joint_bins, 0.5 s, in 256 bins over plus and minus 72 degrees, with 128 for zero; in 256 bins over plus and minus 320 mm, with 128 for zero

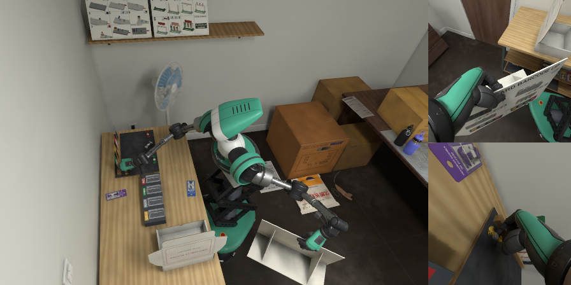R joints 51 39 -49 87 6 -80 35, 625 -332 24, 0 -52 -86, 98 -15 10, 7, tips 13 30 124, 16 61 125, 6 43 74, -10 40 66, -21 39 60. L joints -60 33 111 82 102 -114 -15, -16 625 227, 4 -56 -83, -83 -47 28, 0, tips 15 -39 124, 20 -52 126, 5 -52 125, -12 -50 122, -27 -48 109. Torso joints 227. Base. Camera 752 961 1553, -37 -60 -71, -88 46 7

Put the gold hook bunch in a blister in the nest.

128 128 128 128 128 128 128 0 128 130 128 128 126 128 128 128 128 128 128 128 128 128 128 128 128 128 128 128 128 128 0 128 128 128 128 128 128 128 128 128 128 128 128 128 128 128 128 128 128 128
